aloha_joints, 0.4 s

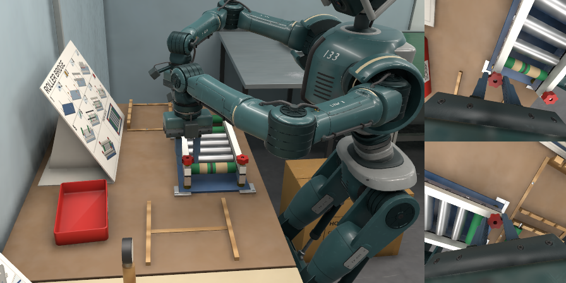R joints 103 35 -103 95 -80 84 -158, 483 -146 92, 0 0 -100, 60 -80 0, 30. L joints 91 35 -87 95 -89 93 158, 484 143 92, 0 -1 -100, -99 -14 0, 30. Torso joints 351. Base. Camera 557 1135 647, -12 -88 -45, -99 12 3
[1.581, 0.618, -1.512, 1.653, -1.556, 1.627, 2.751, 0.28, 1.790, 0.610, -1.795, 1.656, -1.395, 1.459, -2.765, 0.27, 0.351, 0.000, 0.000, 0.000]

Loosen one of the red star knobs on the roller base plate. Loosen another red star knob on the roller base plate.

[1.573, 0.616, -1.501, 1.649, -1.558, 1.636, 2.153, 0.41, 1.801, 0.609, -1.808, 1.658, -1.389, 1.449, -2.172, 0.41, 0.351, 0.000, 0.000, 0.000]
